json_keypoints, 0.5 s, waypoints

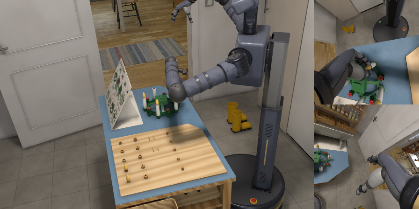R 481 -167 480, 0 0 -100, 100 0 0, 96, tips 15 -12 123, 21 106 124, 4 106 125, -13 107 122, -28 104 102. L 438 140 122, 20 39 -90, 41 80 44, 13, tips 15 -34 124, 23 -60 125, 6 -63 125, -10 -41 57, -21 -40 52. Base. Camera -154 1746 1161, 35 -77 -54, -93 -36 -8
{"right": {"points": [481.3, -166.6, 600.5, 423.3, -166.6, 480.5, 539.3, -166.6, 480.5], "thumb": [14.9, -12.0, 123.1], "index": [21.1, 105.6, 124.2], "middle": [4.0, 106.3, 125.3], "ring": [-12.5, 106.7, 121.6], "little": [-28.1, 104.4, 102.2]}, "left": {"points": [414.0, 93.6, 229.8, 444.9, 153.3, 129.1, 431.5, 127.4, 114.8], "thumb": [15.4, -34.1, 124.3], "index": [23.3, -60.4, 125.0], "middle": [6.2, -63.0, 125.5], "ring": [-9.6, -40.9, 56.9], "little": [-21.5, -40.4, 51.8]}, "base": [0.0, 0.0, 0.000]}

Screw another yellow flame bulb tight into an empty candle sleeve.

{"right": {"points": [481.2, -166.7, 600.5, 423.2, -166.6, 480.5, 539.2, -166.6, 480.5]}, "left": {"points": [385.2, 142.8, 229.8, 446.1, 142.1, 125.9, 428.1, 142.3, 117.3], "thumb": [15.4, -46.6, 120.5], "index": [22.4, -55.9, 123.4], "middle": [6.1, -57.3, 123.3], "ring": [-10.7, -43.2, 55.4], "little": [-21.3, -41.0, 51.1]}, "base": [-0.2, 0.0, 0.000]}
